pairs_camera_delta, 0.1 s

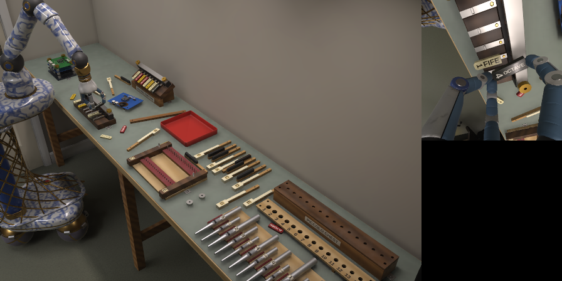R -585 -168 2121, 9 82 57, 98 2 -18, 39, tips 0 -8 147, 57 33 148, -7 5 147. Base. Camera 1153, -2 -82 -57

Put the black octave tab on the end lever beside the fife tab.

position x=-11 y=+28 z=-13 rotation rx=+1.2 ry=+9.0 rz=+6.2 grip=-15 thumb thumb_x=+0 thumb_y=+3 thumb_z=-1 index index_x=-10 index_y=-6 index_z=+1 middle middle_x=+4 middle_y=+1 middle_z=-1 | base forward=+0 left=+0 turn_left=+0.0
